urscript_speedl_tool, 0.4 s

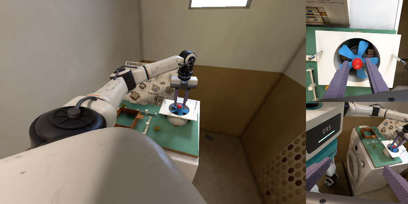R 289 94 -72, -58 58 56, 65 -8 76, 128. L 154 410 545, 0 100 0, 99 0 -11, 39. Base. Head 63 36. Camera 536, 0 58 81, 100 0 0

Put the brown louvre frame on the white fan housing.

speedl(in_tool([0.000, 0.000, 0.000, 0.00, 0.00, 0.00]), a=5) # right
rq_move(0) # right
speedl(in_tool([-0.017, -0.059, -0.040, -0.08, 0.28, 0.05]), a=5) # left
rq_move(208) # left
set_base([0.000, 0.000, 0.000])
set_head([0.00, 0.00])
